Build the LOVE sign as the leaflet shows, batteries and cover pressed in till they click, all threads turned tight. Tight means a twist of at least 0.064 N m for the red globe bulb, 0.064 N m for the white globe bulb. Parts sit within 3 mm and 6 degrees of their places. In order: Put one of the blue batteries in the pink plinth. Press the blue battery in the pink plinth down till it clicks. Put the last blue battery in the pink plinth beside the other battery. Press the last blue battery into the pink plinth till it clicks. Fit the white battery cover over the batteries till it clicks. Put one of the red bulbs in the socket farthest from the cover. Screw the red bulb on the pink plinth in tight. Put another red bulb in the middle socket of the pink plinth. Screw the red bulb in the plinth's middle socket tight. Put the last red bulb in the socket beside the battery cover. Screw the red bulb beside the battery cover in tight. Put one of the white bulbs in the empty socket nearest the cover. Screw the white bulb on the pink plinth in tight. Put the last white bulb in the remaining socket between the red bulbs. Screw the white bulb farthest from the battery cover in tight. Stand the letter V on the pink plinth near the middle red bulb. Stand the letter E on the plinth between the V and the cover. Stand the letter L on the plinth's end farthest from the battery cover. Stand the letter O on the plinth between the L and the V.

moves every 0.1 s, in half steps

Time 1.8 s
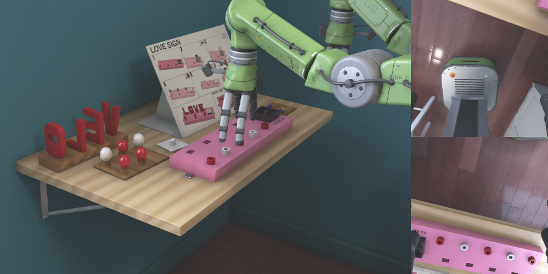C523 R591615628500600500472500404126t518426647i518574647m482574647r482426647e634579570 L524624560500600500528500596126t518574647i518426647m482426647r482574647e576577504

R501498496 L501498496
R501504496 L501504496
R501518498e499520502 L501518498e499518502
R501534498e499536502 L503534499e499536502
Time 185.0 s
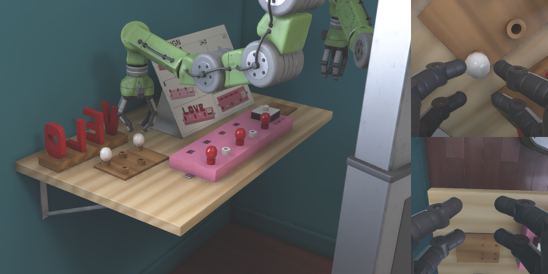C523 R610637709500600500451500413030t518477646i518523647m482523646r482477647e619598636 L459660640500600500402500480025t519520647i518480647m482479646r482520647e512601585

L507534492t500498499i500502499m500502499r500497499
L504536495t500496499i500506499m500506499r500494499
L501528498t500502501i500497502m500497502r500504502
L501518498t500502501
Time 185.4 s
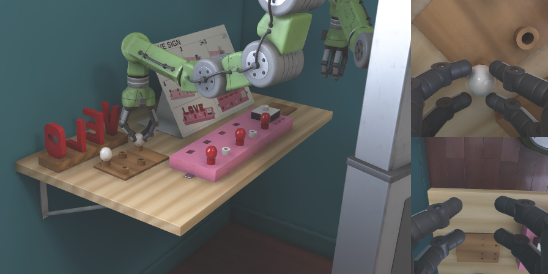C523 R610637709500600500451500413030t518477646i518523647m482523646r482477647e619598636 L459667639501600500402501479015t519516645i518485645m482485645r482515645e513603584

L501508498
Lr500502500
hold
hold
Lt500496500i500505500m500505500r500495500
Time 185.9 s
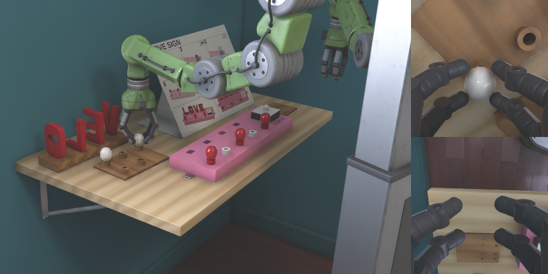C523 R610637709500600500451500413030t518477646i518523647m482523646r482477647e619598636 L459668639501600500402501479021t519519646i518482647m482481647r482519646e513604584

hold
Lt500496500i500505500m500505500
Lt500496500i500506500m500505500r500495500
Lt500496500i500506500m500505500r500495500
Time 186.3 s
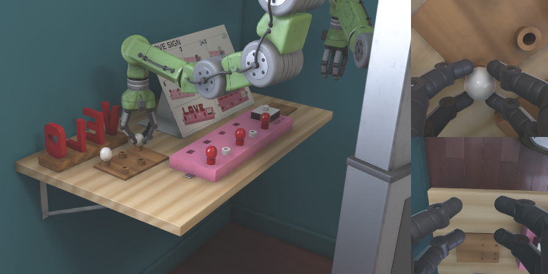C523 R610637709500600500451500413030t518477646i518523647m482523646r482477647e619598636 L459668639501600500402501479012t519514646i518486647m482487647r482514647e513604584

Lt500495500i500500499m500505500r500500499
Lt500499500i500504499m500503499r500497499
Lt500496498i500509496m500507497r500492497
Lt500494497i500513495m500510495r500488496
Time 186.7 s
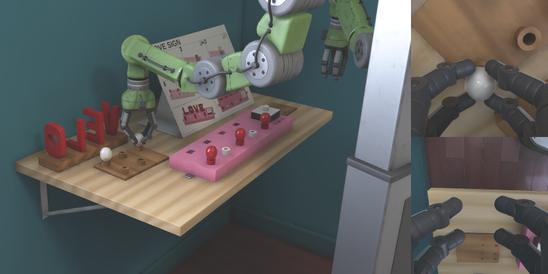C523 R610637709500600500451500413030t518477646i518523647m482523646r482477647e619598636 L459668639501600500402501479007t519512647i518489647m482490647r482512646e513604584

hold
L501492498t499493497
L501478498i500509497
L513468500499490502500m500508497
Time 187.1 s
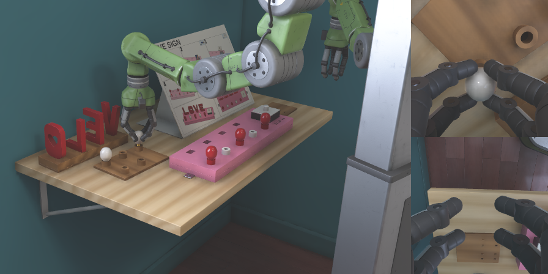C523 R610637709500600500451500413030t518477646i518523647m482523646r482477647e619598636 L459665639500600500402500478005t519511646i518490646m482491646r482511646e513603584

L534462505499472502500
L564464511500452500500
L590470516500430500500
L607476520500416500500e553512489
